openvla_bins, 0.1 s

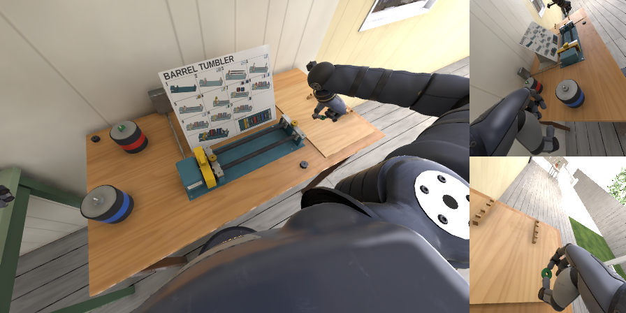R 352 -150 630, 0 52 86, 100 -8 5, 9, tips 18 30 106, 18 63 108, 7 45 63, -10 42 56, -22 42 51. L -508 125 330, 0 52 85, -57 70 -43, 21, tips 17 -22 106, 17 -73 107, 6 -43 74, -10 -40 66, -22 -39 59. Base. Camera 1387, 0 -52 -85

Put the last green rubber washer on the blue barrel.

109 128 125 128 117 113 0 128 128 128 128 128 128 128 128 128 128 128 128 128 128 128 128 128 128 128 128 128 57 128 128 128 128 128 128 128 128 128 128 128 128 128 128 128 128 128 128
